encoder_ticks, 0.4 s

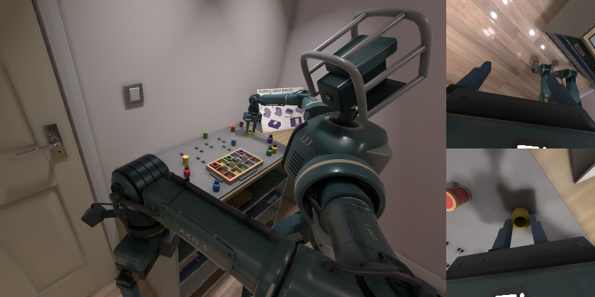R joints 99 88 -114 72 -85 76 -137, 355 -637 49, 0 1 -100, -86 -51 0, 34. L joints -8 108 17 103 109 -93 17, 375 450 246, 0 0 -100, 0 -100 0, 110. Torso joints 356. Base. Camera 221 643 650, 20 -84 -51, -96 -28 8
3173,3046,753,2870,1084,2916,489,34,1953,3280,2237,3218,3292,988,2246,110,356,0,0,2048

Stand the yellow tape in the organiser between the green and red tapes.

3203,3066,791,2937,1050,2976,543,1,1953,3279,2236,3218,3291,987,2245,110,357,0,0,2048
